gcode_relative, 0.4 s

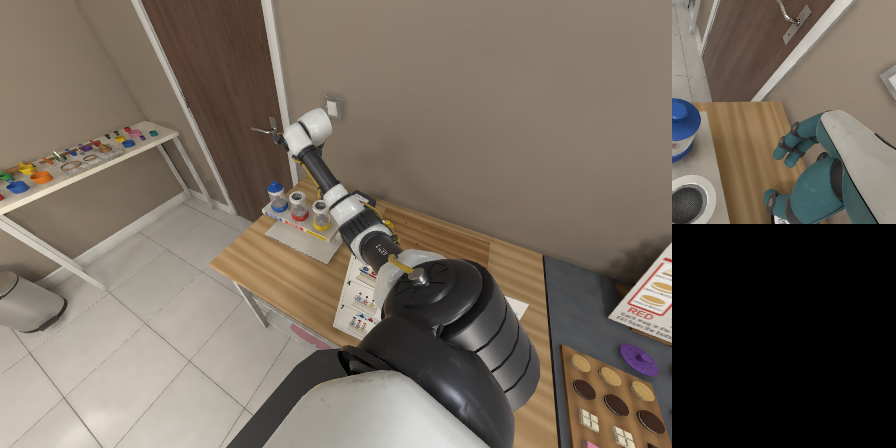R 567 -519 306, 0 0 -100, 84 -54 0, 32, tips 15 24 124, 24 70 125, 6 70 125, -10 40 66, -22 39 60. Base. Head -49 47. Camera 45 -66 757, 45 -51 -73, -75 -66 0

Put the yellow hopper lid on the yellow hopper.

G91 G1 X-52.7 Y-68.5 Z-35.8 A-0.1 B0.1 C0.5 S31.4
